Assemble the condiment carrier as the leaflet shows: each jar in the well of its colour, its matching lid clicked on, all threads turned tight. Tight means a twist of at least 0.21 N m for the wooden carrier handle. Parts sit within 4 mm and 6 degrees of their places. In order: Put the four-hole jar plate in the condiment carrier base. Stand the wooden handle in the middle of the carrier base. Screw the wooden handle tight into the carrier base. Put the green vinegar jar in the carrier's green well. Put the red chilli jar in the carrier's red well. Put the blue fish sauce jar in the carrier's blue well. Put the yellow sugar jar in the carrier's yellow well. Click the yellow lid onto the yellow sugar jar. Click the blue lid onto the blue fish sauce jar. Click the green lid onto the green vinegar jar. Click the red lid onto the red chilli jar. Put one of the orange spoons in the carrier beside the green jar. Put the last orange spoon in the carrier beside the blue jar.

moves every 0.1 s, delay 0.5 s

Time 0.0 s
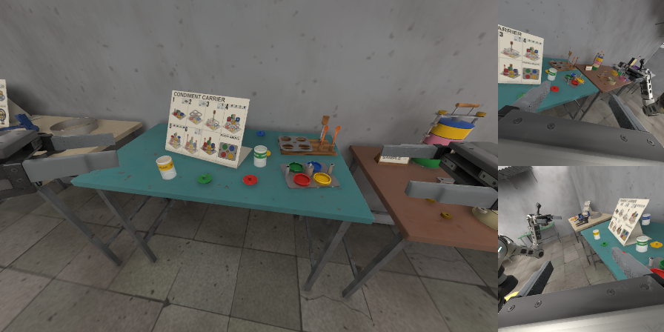C536 R559540304407516534536508593110e611581233 L449532307579519559562484423110e402587245

hold
R500498500 L500498500
R500492500e500492500 L500492500e500492500
R500484500e499484499 L500484500e501484499
R500478500e500478500 L500478500e500478500
R500474500e502476503 L500474500e498475503
R500474500e502477503 L500474500e498475503
R500477500e501478501 L500477500e499477501
R500480500e500479499 L500480500e500480499
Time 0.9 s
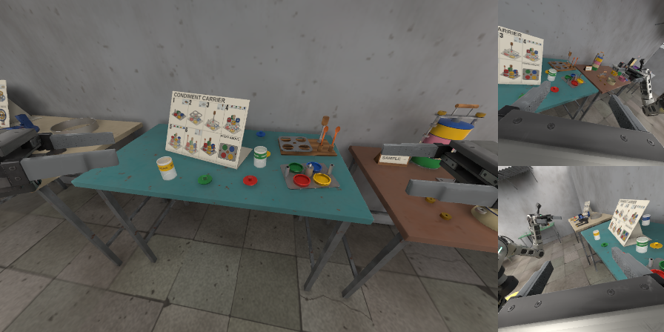C536 R559539304407516534536508593110e611582233 L449532307579519559561484423110e402588246

R500480500e500480499 L500480500e501480499
R500479500e500479500 L500479500e500479500
R500479500e500479500 L500479500e500479500
R500483500e498481498 L500483500e502482497
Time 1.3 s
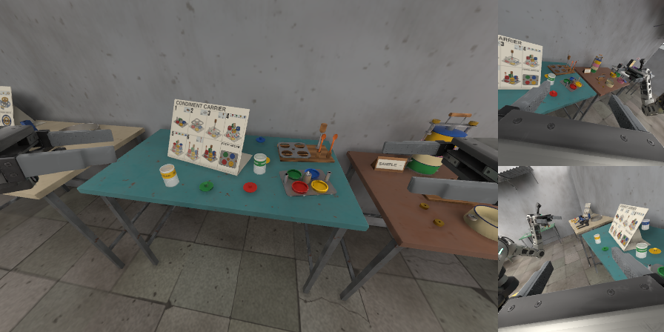C536 R559538304407516534536508593110e612581234 L449530307579519559562484423110e401587247

R500491500e496487496 L500491500e504489495
hold
hold
hold
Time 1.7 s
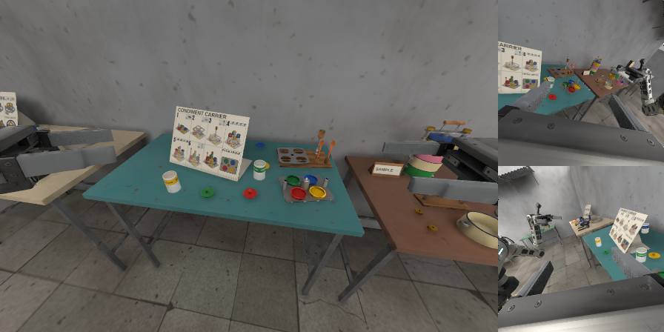C536 R559538304407516534536508593110e612581234 L449530307579519559562484423110e401587247

hold
hold
R500501500498500494500
R501503500496501488500
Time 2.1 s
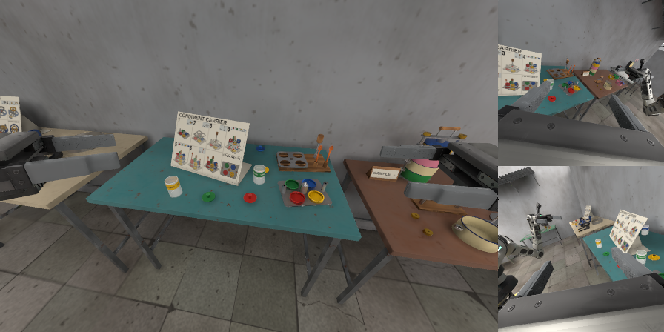C536 R559540304407516534536508593110e611581233 L449533307579519559562484423110e402588245

R502504500495501482500
R502505499493501478500
R502506499492501475500
R503506500492502474500
R504505500493502475500
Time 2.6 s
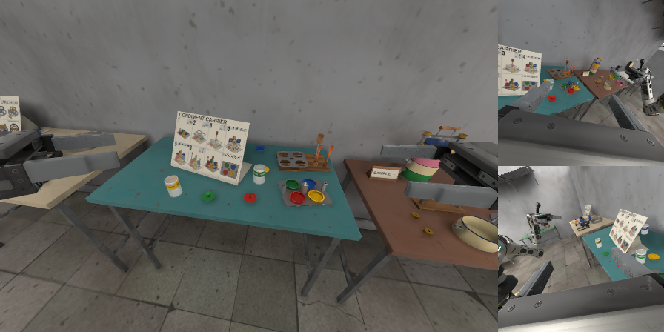C536 R559540304408519534536508593110e612580233 L449532307579519559561484423110e402588245

R504505499493501477460
R503504499495501482500
R503502499496501488500
R502501499498500494500
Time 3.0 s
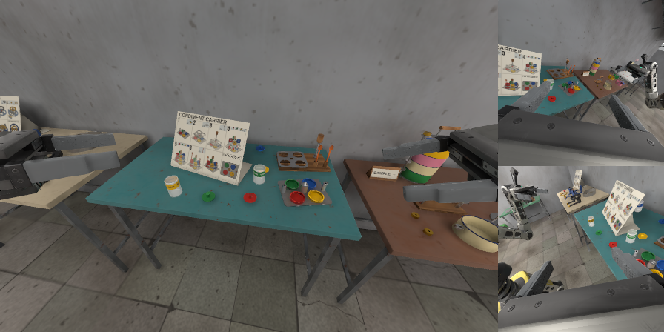C536 R560542304419550532539505592110e621567239 L449532307579519559562484423110e402588245

hold
hold
hold
hold
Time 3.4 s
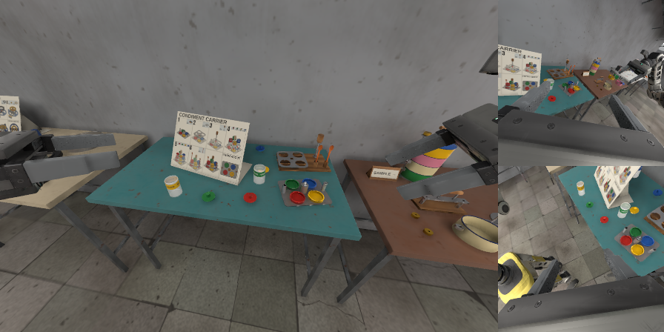C536 R562544303441576527542500591070e626553248 L449532307579519559562484423110e402588245

B502500498
B510500494
R500500501 B521500487
B532499480
B541499474
B550499469
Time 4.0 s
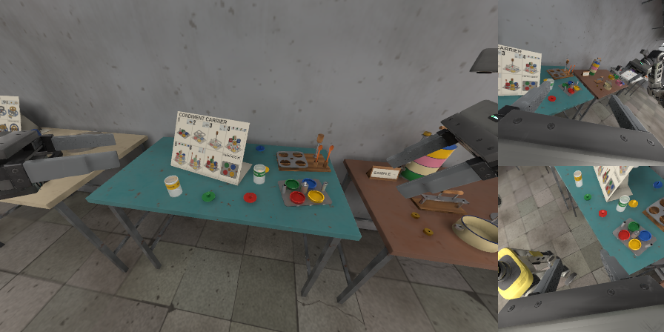C536 R562545303445580526542500591070e627550249 L449532307579519559561484423110e402588245

B557498465
L500500502 B562498462
B565498459
B567497458
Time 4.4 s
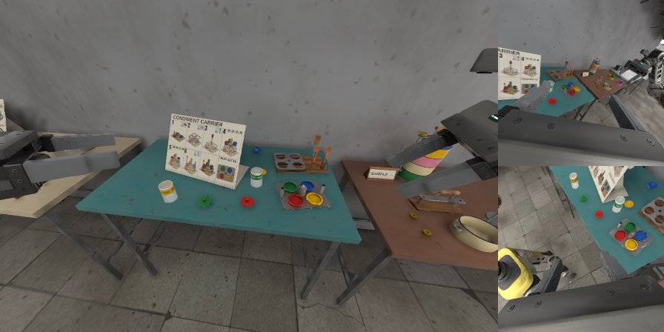C536 R562545303445579526543500591070e627550249 L449532307579519559562484423110e402588246

B567497458
R501500500 B565497459
B561498461
B556498465
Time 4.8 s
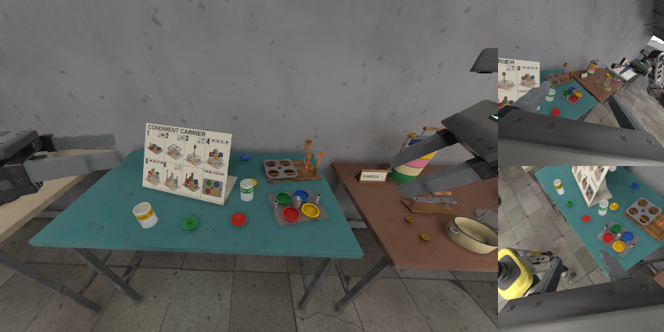C536 R562545303445579526543500591070e627550249 L450532307579519559561484423110e402587245

B548499470
B540499475
R500500499 B530499481
B520500487
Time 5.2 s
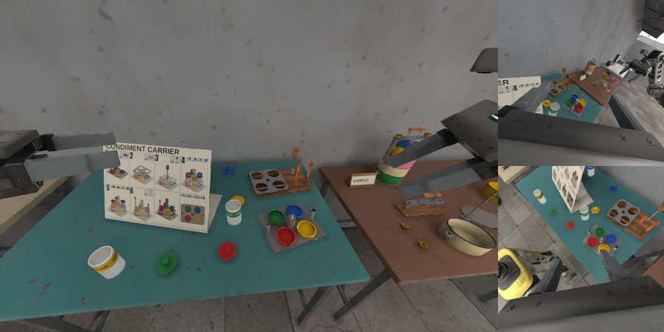C536 R562545303445580526542500591070e627550249 L450532307579519559561484423110e402587245

L500500498 B509500494
hold
hold
hold
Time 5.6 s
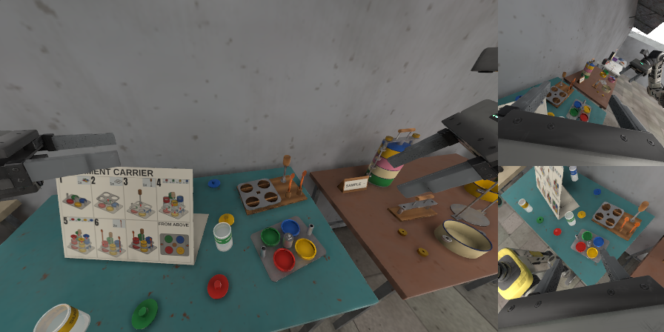C536 R562545303445580526542500591070e627550249 L450532307579519558561483423110e402587245

hold
hold
hold
R503507510500501504500
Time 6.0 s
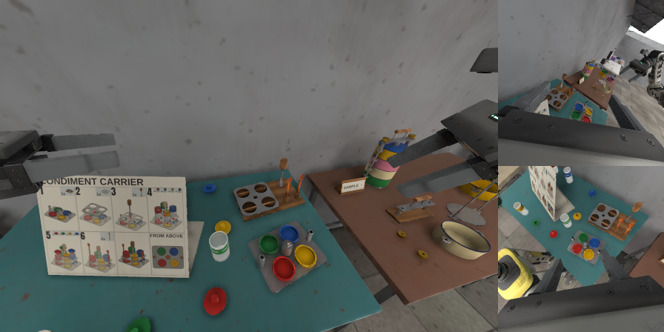C536 R562545303445580526542500591070e627550249 L449532307579519559561484423110e402588245

R505515521500502508500
R509523530499504512500
R510529535498506514500
R511535536496509514500
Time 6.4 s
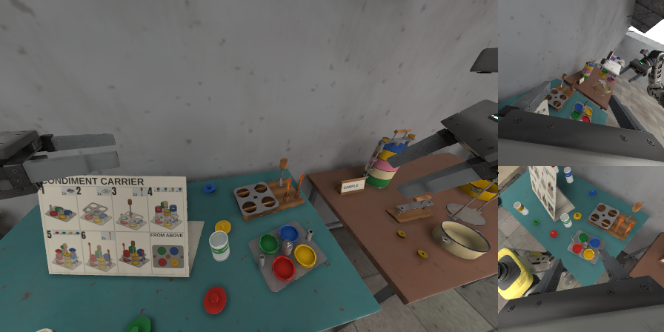C536 R562545303445580526542500591070e627550249 L449532307579519559562484423110e402588245

R510539534495511513500
R508542531494511512500e499504493
R506545528493511511500
R502547524492511510500
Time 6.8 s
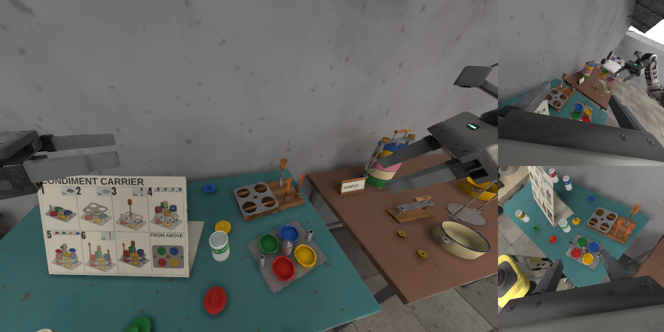C536 R564550311438573527545505589070e626554246 L449532307579519559562484423110e402588245

R498549521492510510500
R493550517491509509500
R487549513490508508500
R478546509489506508500
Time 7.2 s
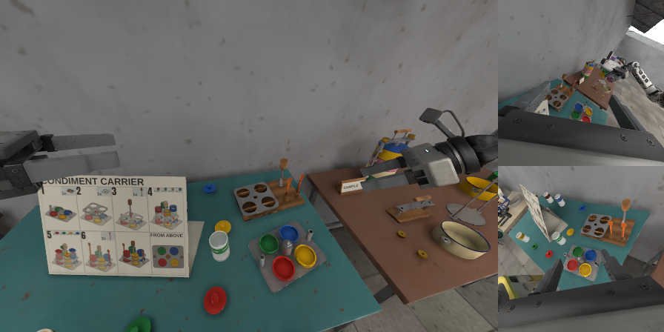C536 R568567326428562531554521581070e625558243 L449532307579519559562484423110e402588245

R469541506489504508500
R459530504490500508500
R452519502491496507500
R447509502494492505500
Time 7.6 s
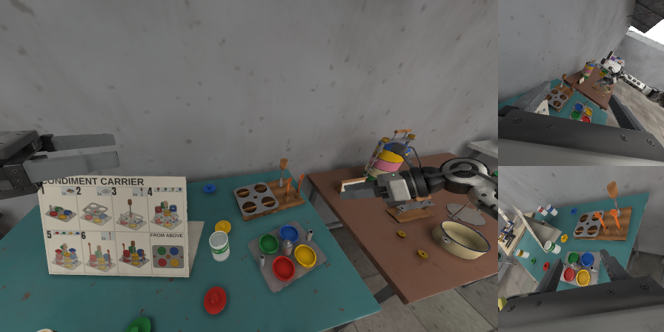C536 R568588335424555535560539569070e624559245 L449532307579519559562484423110e402588245

R444504502497489503500
R445501503500487500500
R446501505503486496500
R448502510507484491500
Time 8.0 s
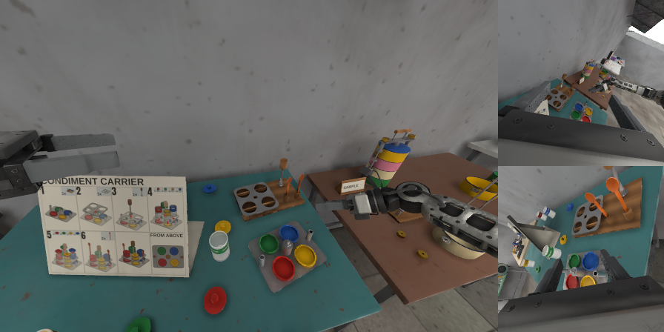C536 R555605337420551530558557559070e622562254 L449532307579519559562484423110e402587245

R452502516511483486500
R458501525516482481500
R465501534520483476500
R479503545521486472500
